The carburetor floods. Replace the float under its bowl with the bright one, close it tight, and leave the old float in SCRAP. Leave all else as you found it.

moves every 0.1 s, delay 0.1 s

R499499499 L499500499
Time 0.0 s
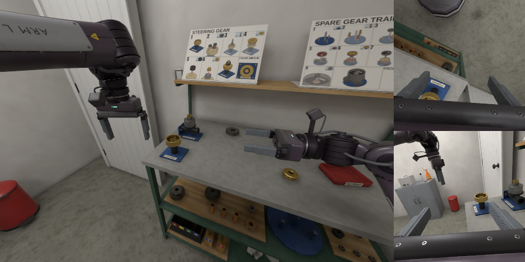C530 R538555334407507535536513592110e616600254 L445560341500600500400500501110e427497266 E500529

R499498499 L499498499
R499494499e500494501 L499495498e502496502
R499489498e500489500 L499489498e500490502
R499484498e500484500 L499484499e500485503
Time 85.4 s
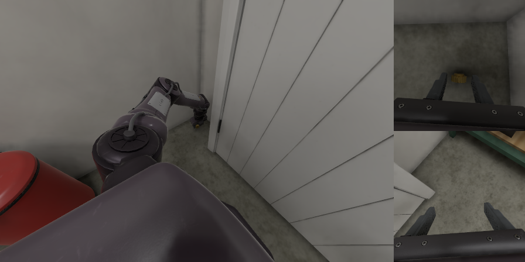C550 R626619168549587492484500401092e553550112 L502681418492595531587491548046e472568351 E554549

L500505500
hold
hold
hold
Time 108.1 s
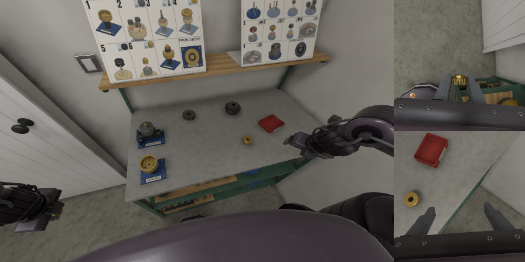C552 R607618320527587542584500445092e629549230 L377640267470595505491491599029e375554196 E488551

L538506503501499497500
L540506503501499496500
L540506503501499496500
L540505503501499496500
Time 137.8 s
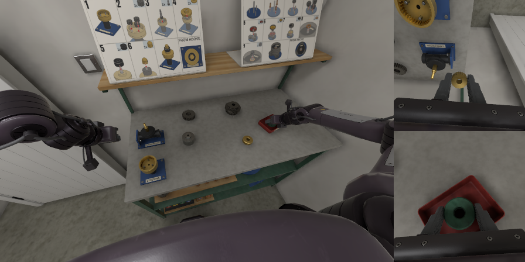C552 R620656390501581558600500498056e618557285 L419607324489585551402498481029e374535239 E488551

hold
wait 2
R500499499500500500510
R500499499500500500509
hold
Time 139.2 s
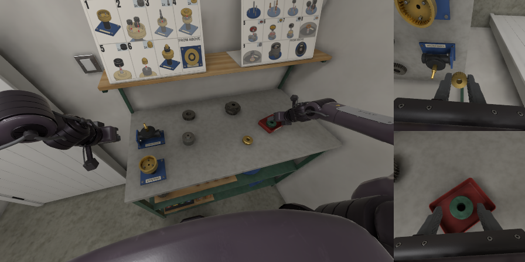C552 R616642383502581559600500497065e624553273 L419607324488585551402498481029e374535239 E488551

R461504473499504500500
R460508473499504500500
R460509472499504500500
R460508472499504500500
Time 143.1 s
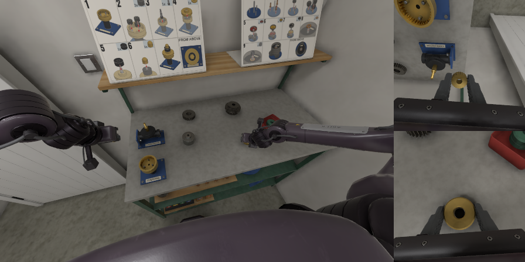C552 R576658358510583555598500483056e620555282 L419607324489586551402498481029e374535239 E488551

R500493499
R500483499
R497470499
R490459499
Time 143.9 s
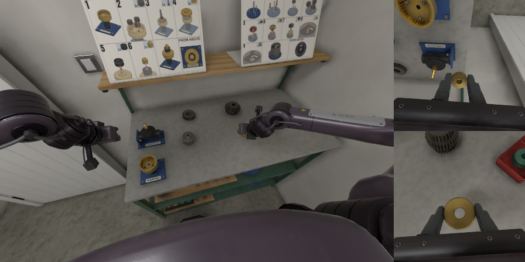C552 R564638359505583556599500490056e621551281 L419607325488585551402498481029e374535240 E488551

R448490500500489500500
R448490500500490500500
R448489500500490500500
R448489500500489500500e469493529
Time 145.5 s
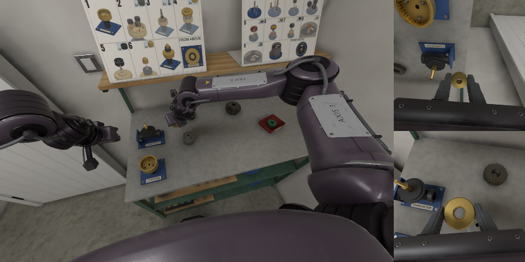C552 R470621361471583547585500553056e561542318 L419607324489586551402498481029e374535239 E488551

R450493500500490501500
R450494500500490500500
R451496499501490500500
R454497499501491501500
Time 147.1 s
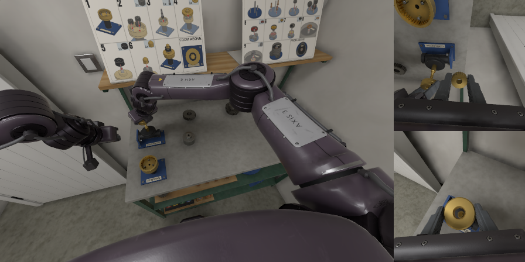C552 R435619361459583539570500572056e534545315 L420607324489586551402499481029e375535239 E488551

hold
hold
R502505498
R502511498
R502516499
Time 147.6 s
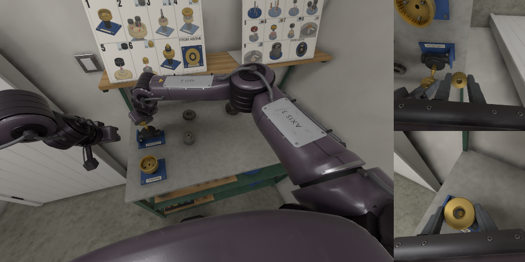C552 R435620361460583539570500572056e534545316 L420607324489585551402499481029e375535239 E488551

R501519499
R501520499
R502519499
R502518499
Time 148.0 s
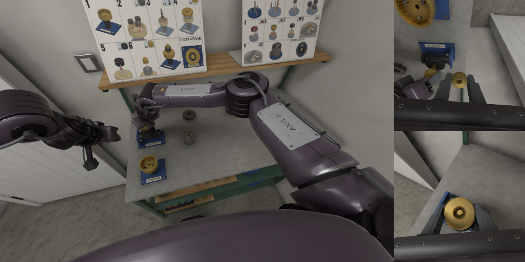C552 R434629361459583539570501572056e533550315 L419607324489586551402499481029e375535239 E488551

R502517499
R502512499
R501509499
R501504499
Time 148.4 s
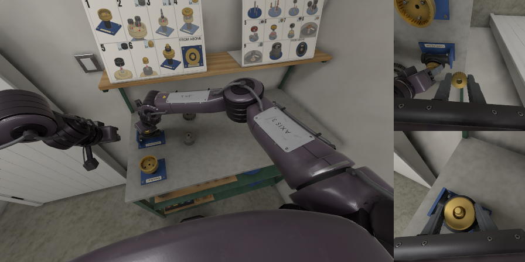C552 R435636361459583539570501572056e532554315 L420607324489586551402499481029e375535239 E488551

hold
hold
R502500499500500499516
hold
hold
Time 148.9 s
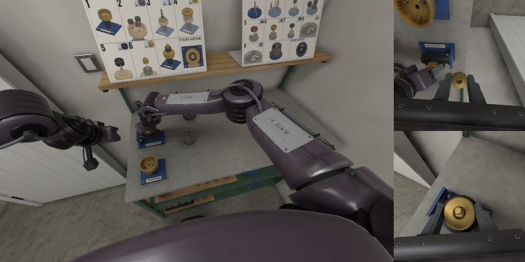C552 R435637361460583539570500572056e532554315 L419607324489585551402499481029e375535239 E488551

hold
hold
hold
R501497498
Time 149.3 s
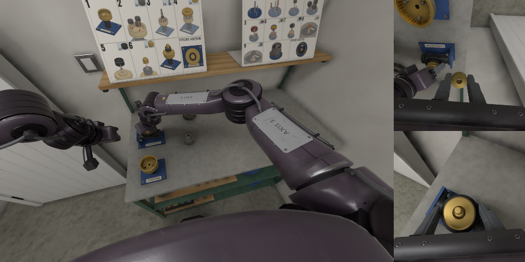C552 R435637361460583539570500572072e531554315 L419607324489586551402499481029e375535239 E488551

R503488497
R506477496e506485502 Le500500501
R510464493
R517458491500500500520
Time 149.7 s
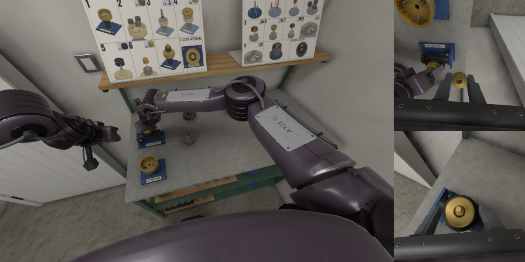C552 R436632360460583539570500572072e533551315 L420607324489586551402499481029e375535239 E488551

R530467493500503501500
R544483496500506501500
R551499498500507500500
R551509499500507500500
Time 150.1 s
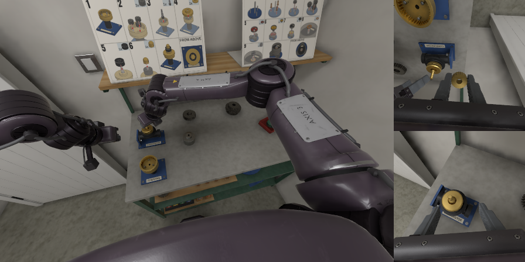C552 R448619358461582541573500569072e547543318 L420607324489585551402499481029e375535240 E488551

R549518499500508500500
R547523499500508500500e532506499
R545527498500507500500e530509498
R544528499500507500500
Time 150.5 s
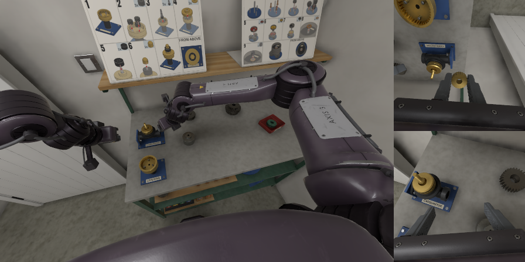C552 R469626358466582545580500560092e563545318 L419607324489586551402499481029e374535239 E488551

R541528499500506500500
R536525499501505500500
R528520499500504500500
R518513499500503500500
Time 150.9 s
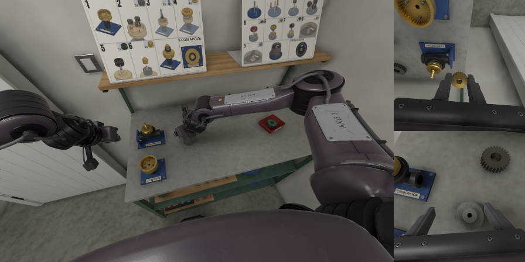C552 R487639357471582549586500551092e578551316 L419607324489586551402499481029e374535239 E488551

R508506499
R503501499
hold
hold
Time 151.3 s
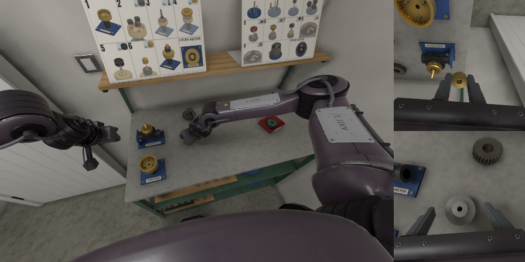C552 R491642357472582549587500550092e579552315 L419607324489586551402498481029e374535239 E488551

R499509502
R497519505
R497524505
R498524504
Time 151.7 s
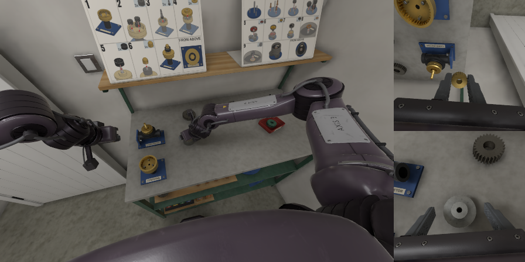C552 R490648359472582549587500550092e576556316 L419607324489585551402498481029e374535239 E488551

R499521502e490509502
R500516500
R501508499
hold
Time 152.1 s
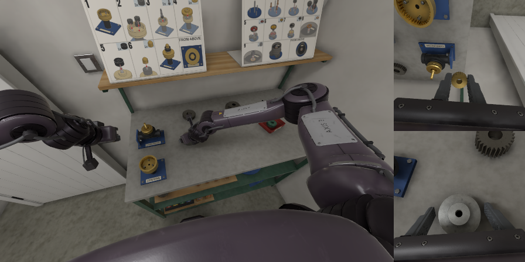C552 R489656360472582549587500550092e574559316 L419607324489586551402498481029e374535239 E488551

hold
R501499499500500500469
hold
hold
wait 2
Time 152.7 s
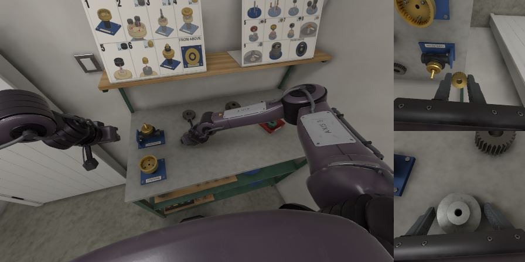C552 R489656360472582549587500550092e574559317 L419607324489586551402499481029e374535239 E488551

hold
hold
hold
R501497499
R501489499
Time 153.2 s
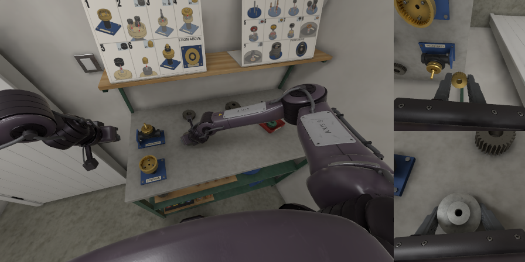C552 R489656360472582549587500550070e574559317 L419607324489586551402498481029e374535239 E488551

R500477500
R500463499
R498453499
R490451499500499500500
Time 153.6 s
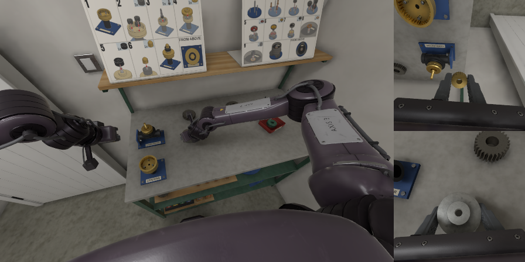C552 R489647360472582549587500550070e576554316 L419607324489586551402498481029e374535239 E488551

R480454500500497500500
R469461500500495500500e476480505
R462468500500494500500e468484506
R458472500500494500500
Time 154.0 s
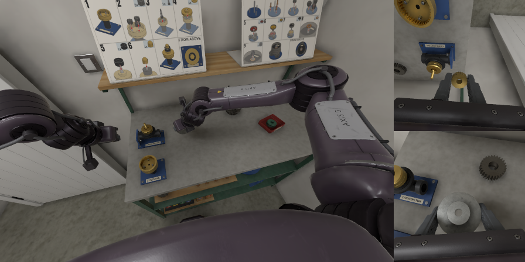C552 R480628360469582548584500554070e572545317 L419607324489585551402498481029e374535239 E488551

R457475500500494500500
R455479500501493500500
R453483500501493501500
R452490500501493501500
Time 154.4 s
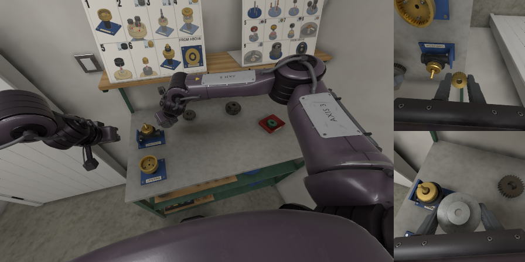C552 R461618361465583545579500562070e557541318 L419607324489586551402498481029e375535239 E488551

R452495500500493501500
R457500500500493500500
R466503500501494500500
R481511499
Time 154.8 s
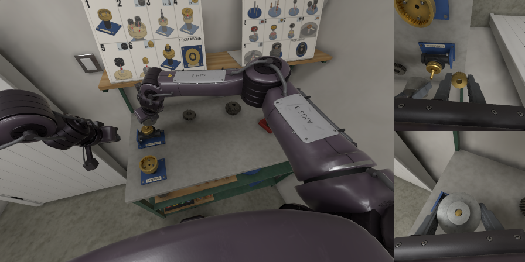C552 R440616362461583541572500570070e539543317 L419607324489586551402498481029e375535239 E488551

R493517499500499501500
R500517499
R502514499
R503508499
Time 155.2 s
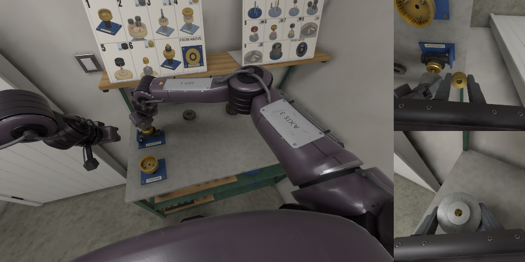C552 R434623362459582539570500572070e533547315 L420607324489586551402498481029e375535239 E488551

hold
hold
hold
hold
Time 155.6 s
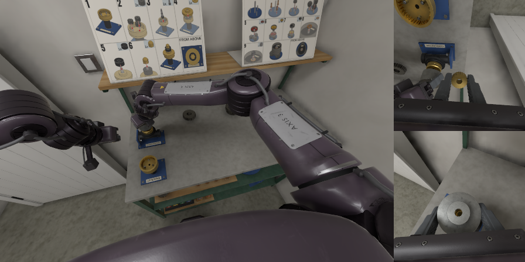C552 R434625362459582540570500572070e533548315 L420607324489586551402499481029e375535239 E488551

hold
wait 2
R502497499
hold
hold
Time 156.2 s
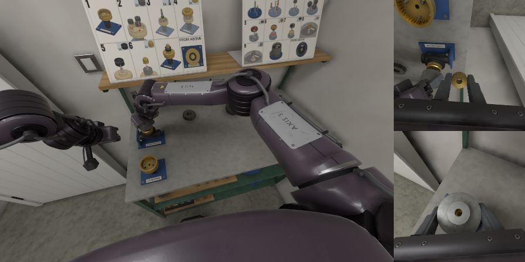C552 R434625362459582540570500572070e533548315 L420607324489586551402499481029e375535239 E488551

R501499499
R501502499
R502506498
R502509498
R502509499
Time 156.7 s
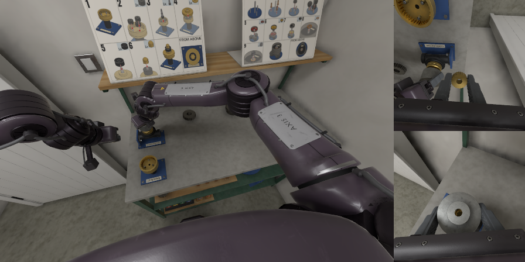C552 R434627362459582540570500572070e533549315 L420607324489586551402499481029e375535239 E488551

R502509499
R502510499
R502510498
R502509499
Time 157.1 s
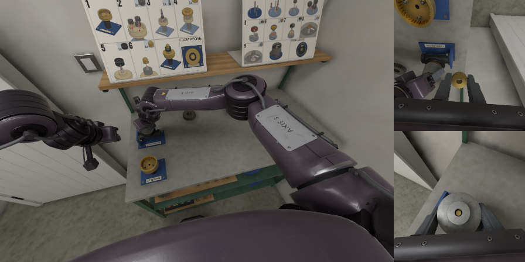C552 R434632362459582540570500572070e533552315 L420607324489586551402499481029e375535239 E488551

R501508499
R501508499
R501505498
R502501498
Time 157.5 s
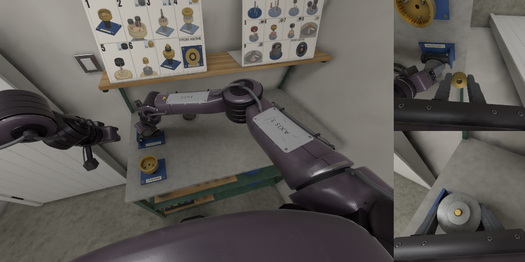C552 R434637362459582540570500572070e532554315 L420607324489586551402499481029e375535239 E488551

hold
R502499499
hold
R501500499500500500518
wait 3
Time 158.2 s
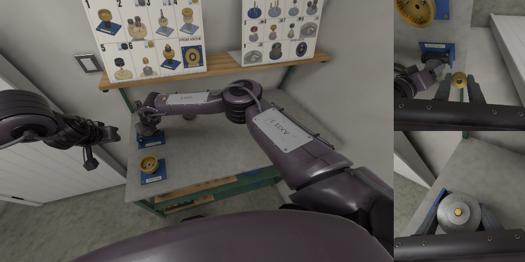C552 R434637362459582540570500572070e531555315 L419607324489585551402498481029e375535239 E488551

hold
hold
R503493498
R506483496e503489501
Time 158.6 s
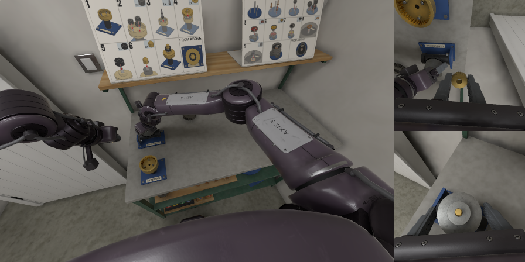C552 R434637362459582539570500572088e532555315 L420607324489586551402499481029e375535239 E488551

R510472493
R516462491
R526462491500502500500 L503499503498499499500
R538471494500506499500 L506500511495497498500
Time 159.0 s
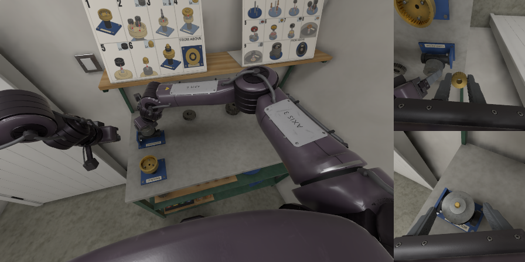C552 R439624359459582540570500571088e538547317 L420607324489586550402499480029e375535239 E488551

R547482497499508499500 L509502521492494497500
R551489499498509500500 L513503531488492496500
R552492499498509500500 L515503536486491494500
R553493499499509499500e537492498 L516502536486490494500
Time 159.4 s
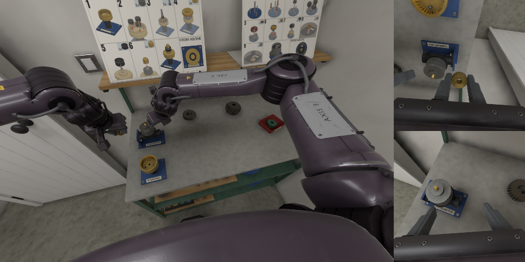C552 R459616358465583543578501562088e554541319 L423609335490593536404500471029e381530254 E488551

R552493498499509499500e535492496 L515503534487490494500
R551492497499509499500 L515502534487490494500e547494547
R552493497499509499500 L514502534487491494500e553497545
R553492499499509499500 L513502533488491495500e558505543
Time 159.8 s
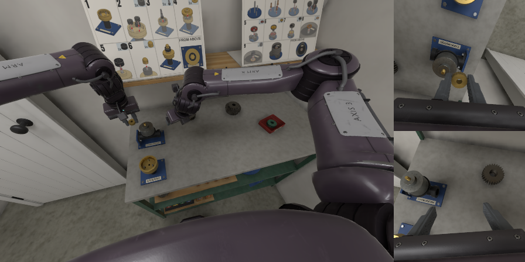C552 R481613357472584547586500551088e571538316 L430611351495599513410501457029e398527274 E488551

R551493499499509499500 L510505527490492496500e556510536
R547494498499508499500 L506507521494495498500e546511525
R537494497499507499500 L501508515498498499500
R525495497500505499500 L498510510
